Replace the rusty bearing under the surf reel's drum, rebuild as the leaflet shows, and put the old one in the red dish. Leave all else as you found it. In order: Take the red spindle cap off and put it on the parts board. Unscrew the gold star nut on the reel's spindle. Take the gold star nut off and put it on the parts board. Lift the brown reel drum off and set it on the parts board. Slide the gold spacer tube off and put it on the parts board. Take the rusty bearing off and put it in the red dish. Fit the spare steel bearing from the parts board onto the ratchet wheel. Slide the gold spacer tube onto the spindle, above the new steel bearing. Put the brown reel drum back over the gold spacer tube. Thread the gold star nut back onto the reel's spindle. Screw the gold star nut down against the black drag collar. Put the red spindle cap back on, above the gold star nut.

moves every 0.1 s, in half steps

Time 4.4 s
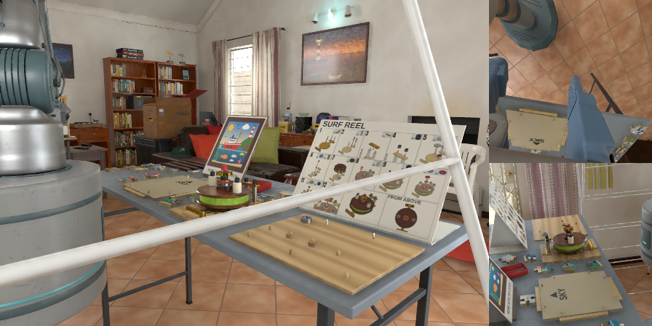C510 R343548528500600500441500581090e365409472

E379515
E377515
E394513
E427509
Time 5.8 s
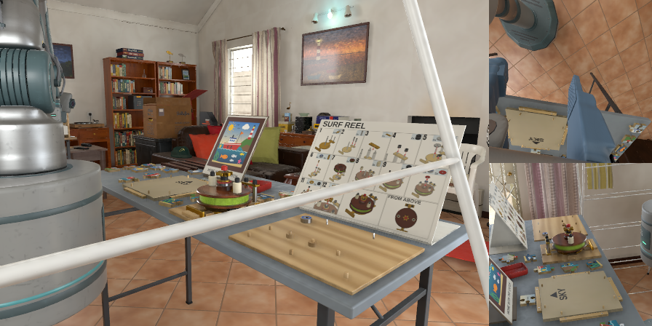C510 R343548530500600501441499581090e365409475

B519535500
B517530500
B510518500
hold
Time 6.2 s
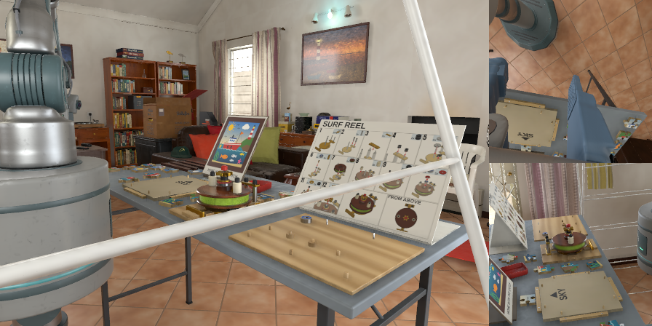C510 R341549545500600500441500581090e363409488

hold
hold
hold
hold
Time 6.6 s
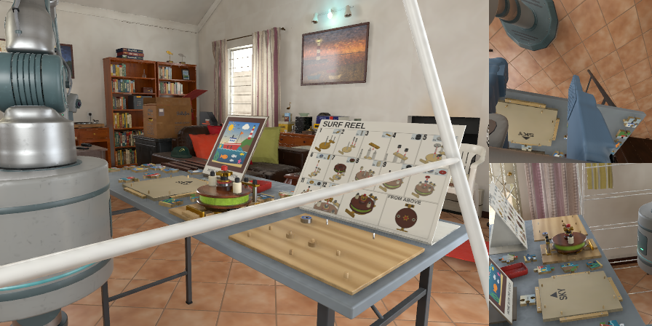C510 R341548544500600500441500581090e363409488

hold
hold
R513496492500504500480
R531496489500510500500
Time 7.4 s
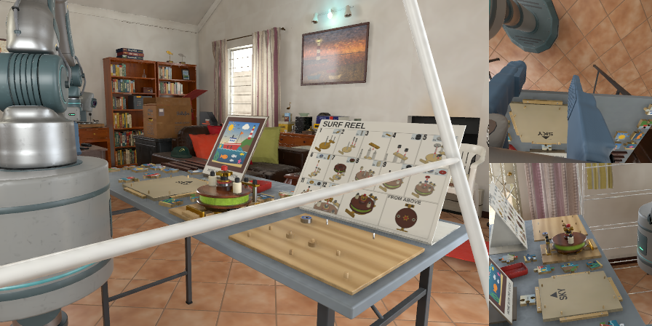C510 R357547540499600502455498589070e371405484

R606490465501532498500
R608490466501534498500
R607490466501534498500
R607488464500532498500
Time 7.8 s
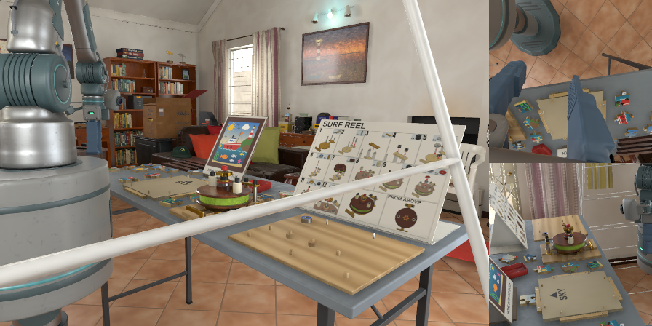C510 R379545533499600503477497597070e382402478

R608490463501532496500
R609490466502532496500
R608490466502532496500
R607490464500532498500
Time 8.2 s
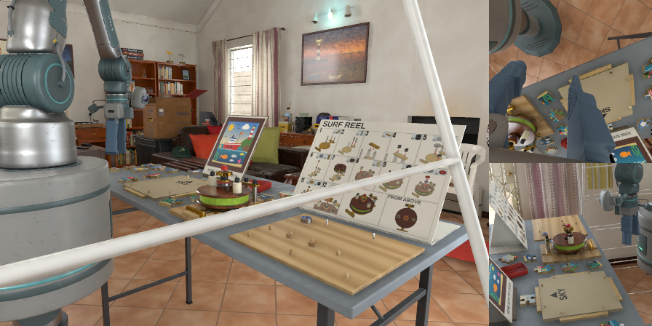C510 R401544526500600504499496600070e391399473

R608490465500534498500
R609490465500534498500
R609488467501532496500
R609488466501532496500
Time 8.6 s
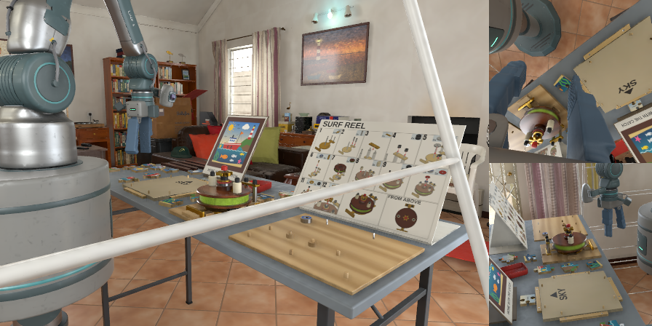C510 R423542519501600504523496597070e399399468

R610490467500532496500
R609490466501532497500
R609490467501532497500
R608490465500534497500
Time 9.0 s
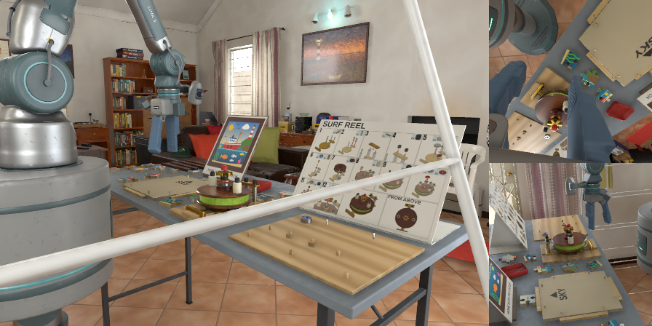C510 R445540512502600505544495590070e407399465

R609490466500534497500
R609490466500532497500
R607490468500532497500
R600490470500530497500
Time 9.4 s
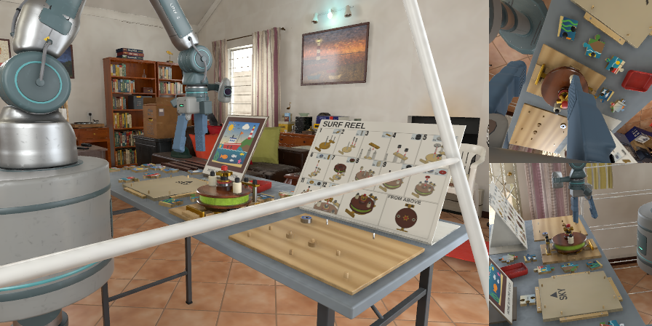C510 R467539505503600505563494577070e417402464

R586490475500526497500
R569492479499520497500
R549494486499514497500
R529496490499510497500
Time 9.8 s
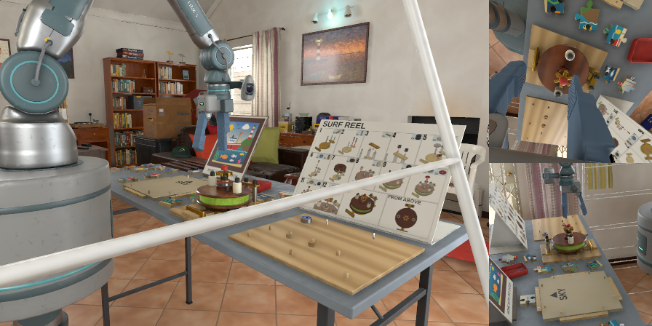C510 R481538501504600505574494567070e423404463

R513496495
hold
hold
R498498499500500500500
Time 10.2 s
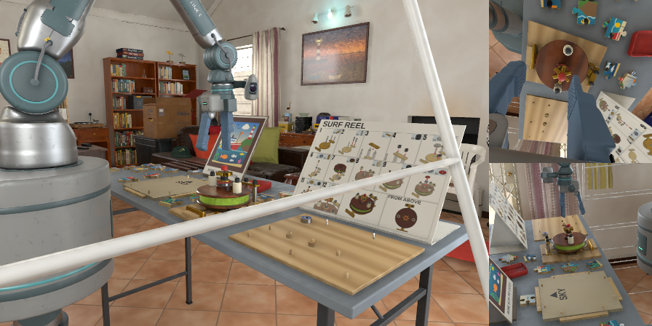C510 R484537500505600504576493565070e424404462

hold
hold
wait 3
R496496498
hold
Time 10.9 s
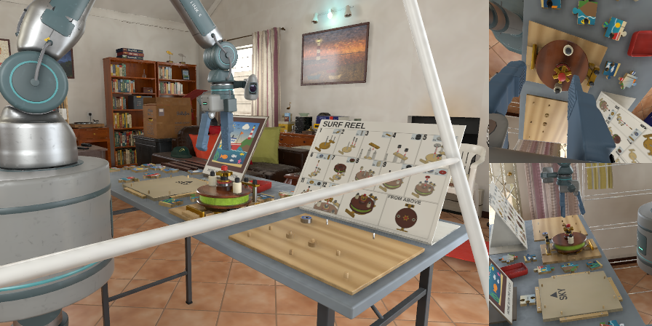C510 R484537500505600504576493565070e424404462

hold
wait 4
R502508496500500500460
R506522492
R510540487
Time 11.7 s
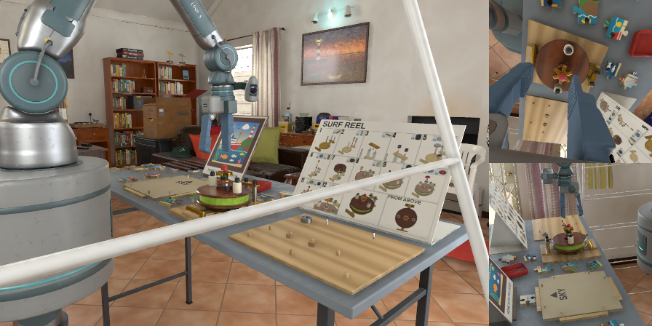C510 R484539500505600504576493565049e426405463

R511550485
R505550487
R501542494
R495528496
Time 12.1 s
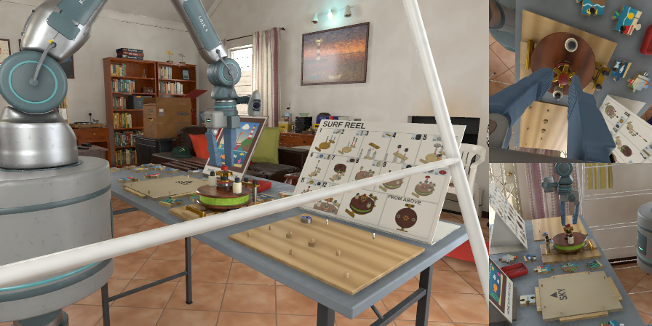C510 R486550497505600504576494565030e432409466

R495516496
R495506496
hold
hold
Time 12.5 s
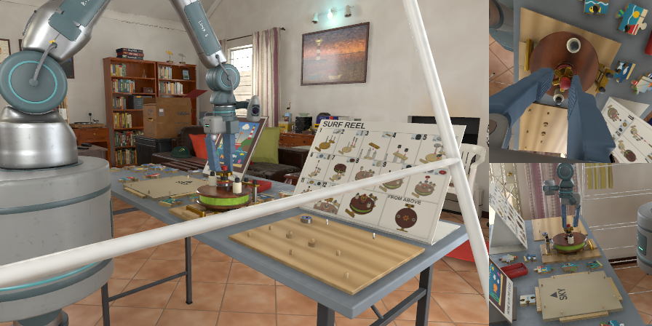C510 R485552497505600504576493565030e434410466

R497498501501500498470
hold
R498496499500500500500
hold
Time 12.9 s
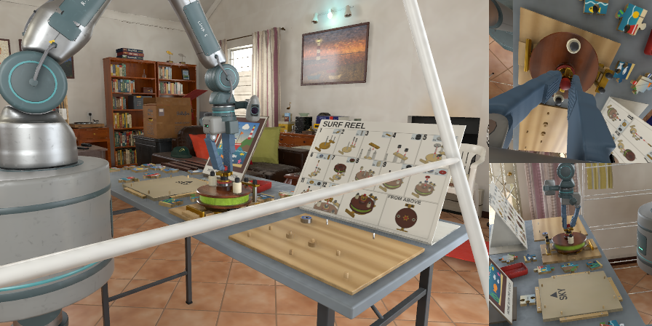C510 R485552497505600505576493565017e433410466

hold
R500496500
hold
hold
R500490500
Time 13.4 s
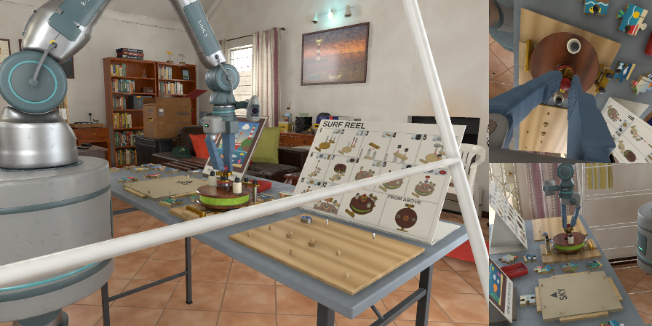C510 R485552497505600504576493565016e434410466

R500482500
R498478499
R498484499
R498490499
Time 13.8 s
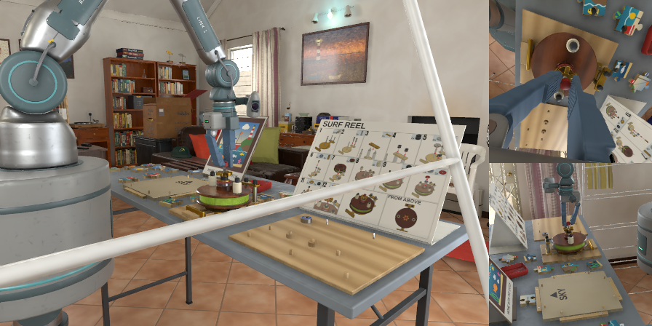C510 R485549497505600505576493565016e432409465

hold
hold
hold
R500486496
R504476489500502500500
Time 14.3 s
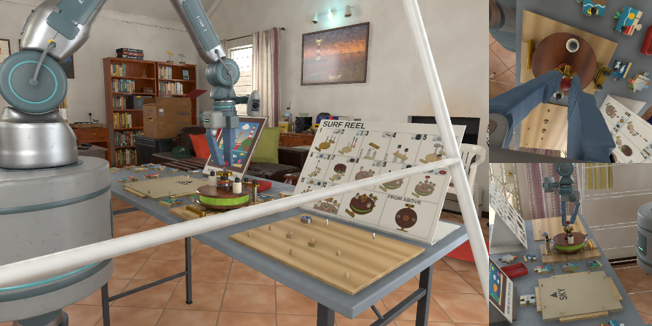C510 R486548497505600504576493565016e431408465

R518480471500508500500
R532496450500516500500
R550510429500524500500
R560518413500530500500
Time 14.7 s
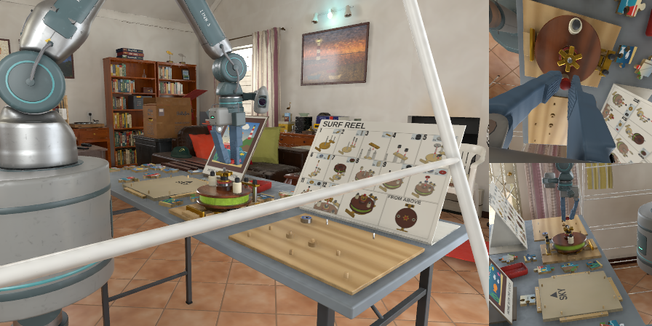C510 R490546490505600505581493559016e434408460

R567520403498532499500
R567520402499532498500
R567522404498532498500
R564526406498534498500
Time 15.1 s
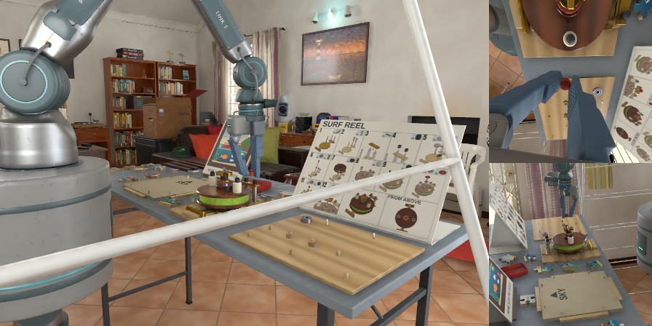C510 R506551468506600504593493537016e443413452

R559542414498532498500
R550560427498526498500
R532572451498516498500
R516568475
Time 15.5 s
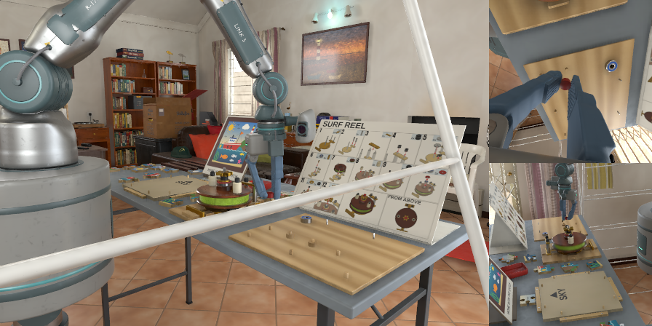C510 R515561454506600503598493520016e455422446

R505552491
R500532498
R498514500
hold
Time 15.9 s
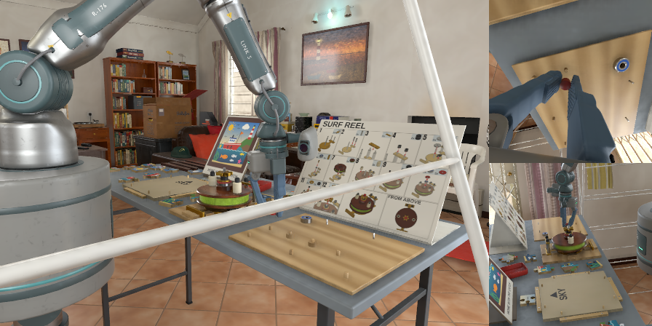C510 R517571452507600502598493519016e460427446

R496498501
hold
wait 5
R497508505
R495520509
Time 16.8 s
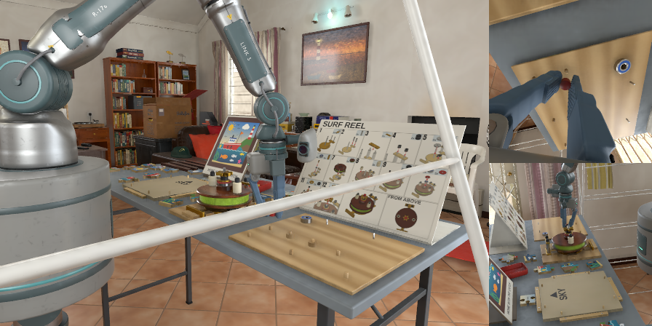C510 R517573452507600502598493519016e461427446

R496528513498500500500
R495528511
R495524509
R497518504
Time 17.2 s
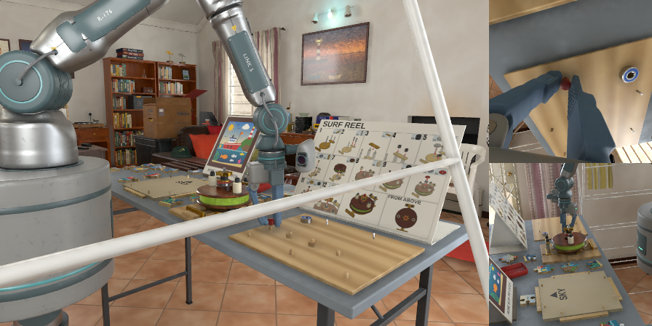C510 R516578454507600501598493519016e464431448

R498514500
R498512500
R498506500
hold
R498500500
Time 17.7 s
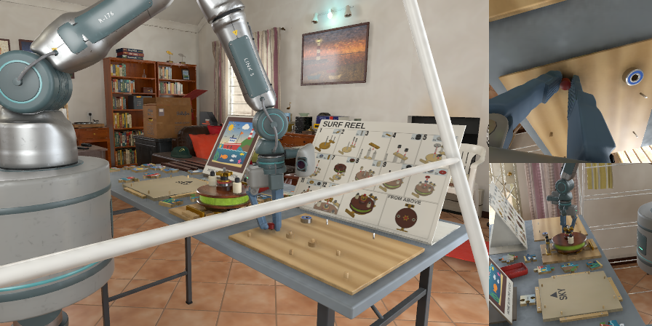C510 R516581454507600501598493519016e465433448

hold
hold
R498500500500500500513
hold
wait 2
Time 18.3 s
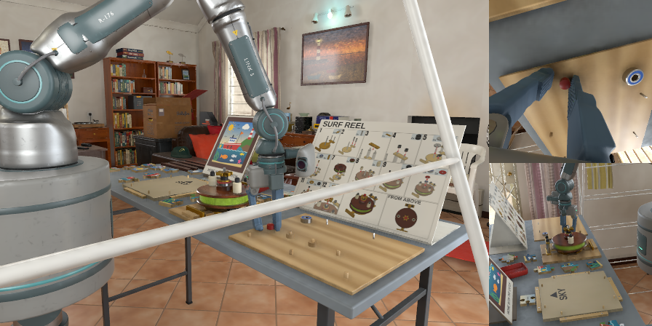C510 R516581454507600501598493519030e465433448

R498494500
R502482502
R502458502
R500432500
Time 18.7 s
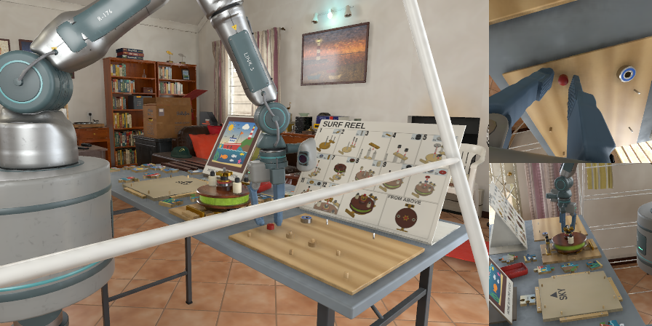C510 R517576455507600501598493519030e463431448

R494410503
R489400512
R481406525500504500500
R472422539500510502500
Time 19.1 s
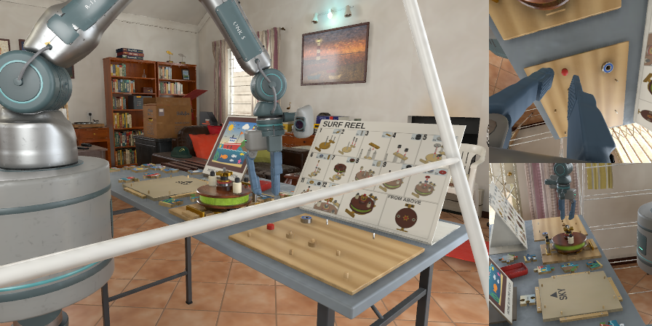C510 R515557458507600501598493517030e452419448

R460440553501520504526
R451454564499530506500
R445462575499534506500
R441468583501534506500
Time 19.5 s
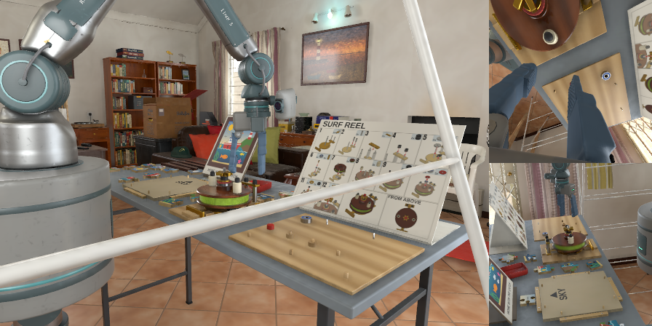C510 R507549469504600500600496500056e443413453

R436474585501534504500
R435476583501534504500
R442482576502530506500
R452488566502526506500
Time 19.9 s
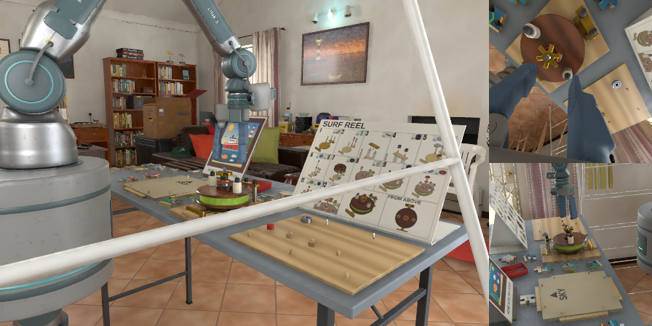C510 R493544488501600500597499474056e435409460

R465506547501518504500
R477530528501510502500
R487550513501504502500
R495554504
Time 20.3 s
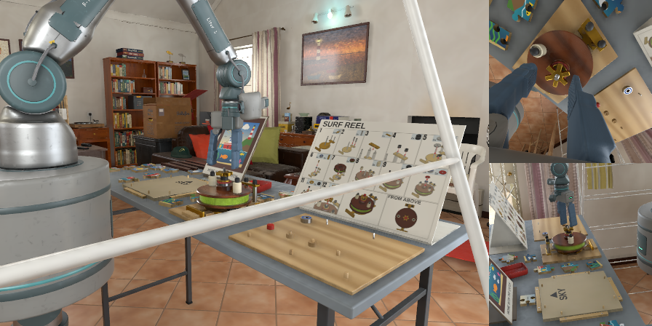C510 R490550493500600499595500468056e436411465

R496542499
R494526500
R494512500
hold
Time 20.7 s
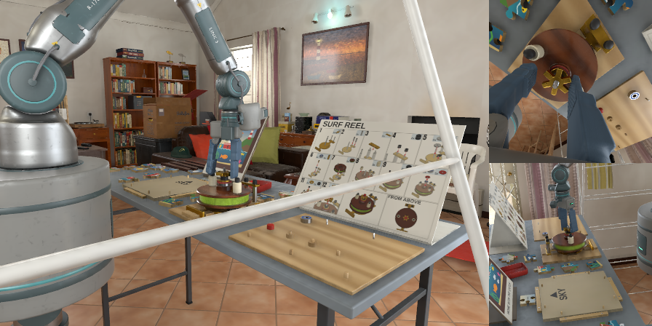C510 R489556494500600500595500468056e440414467

hold
R498498501500500500460
R498498501500500500460
R498498501500500500460
R498498499
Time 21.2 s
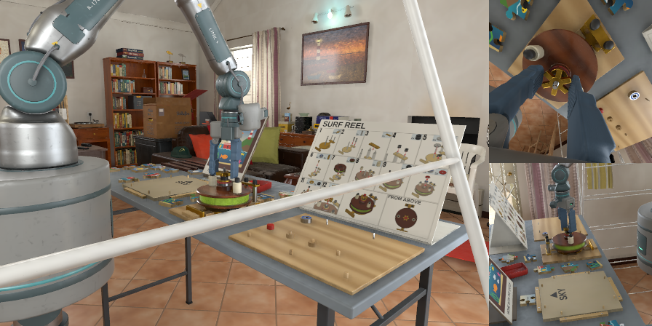C510 R489556494500600500595500468045e440415468

R498498499500500500460
R498498499500500500490
R498498499500500500490
R498498499500500500490
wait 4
R499498502500480500500
R500498506500456500500
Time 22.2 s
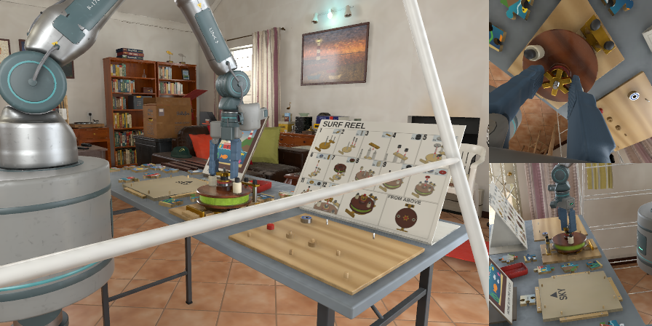C510 R489556494500600500596500471045e440415468

R499498513502422500500
R497498519502398500500
R494498520502384500500
R490498518502382500500
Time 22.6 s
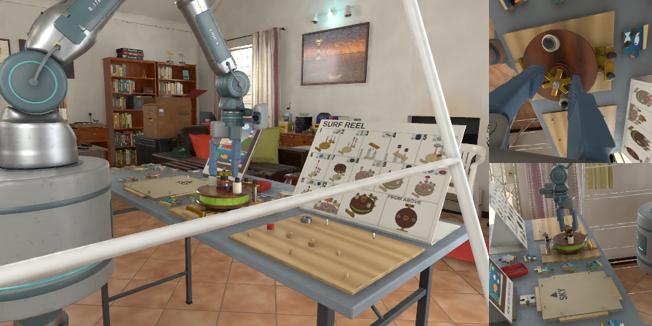C510 R489556498500600499594500535045e439415470

R487498516502384501500
R484498513502384501500
R481498509503384503500
R480498505502382503500
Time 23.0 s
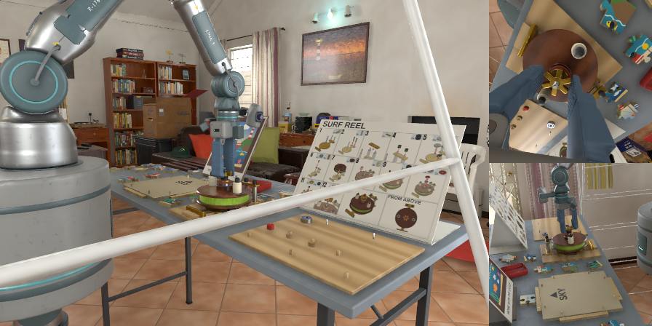C510 R485556501501600499538500592045e437415471

R479498501501382502500
R479498497502384502500
R481498492502384502500
R482498489501382502500
